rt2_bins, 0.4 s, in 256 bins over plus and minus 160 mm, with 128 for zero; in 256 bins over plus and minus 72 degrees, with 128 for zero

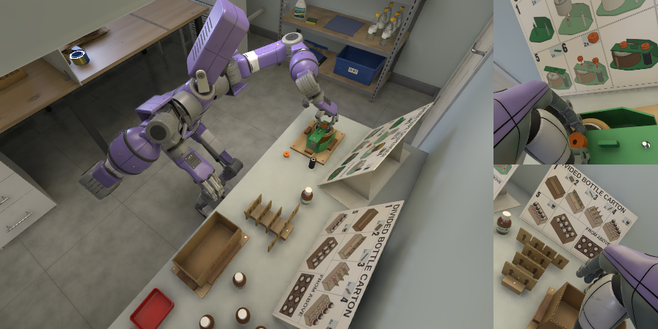R 409 -306 238, 0 0 -100, 100 0 0, 96, tips 15 -12 123, 21 106 124, 4 106 125, -13 107 122. L 548 274 93, 0 -1 -100, -88 -47 1, 17, tips 16 -31 124, 24 -61 125, 6 -65 125, -10 -43 56. Base. Camera 794 -569 935, -38 46 -81, 80 60 -3

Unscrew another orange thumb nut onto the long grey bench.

0 128 128 128 128 128 128 0 128 128 128 128 128 128 128 128 128 128 128 128 128 128 128 128 128 216 249 128 128 128 128 128 128 128 128 128 128 128 128 128 128 128
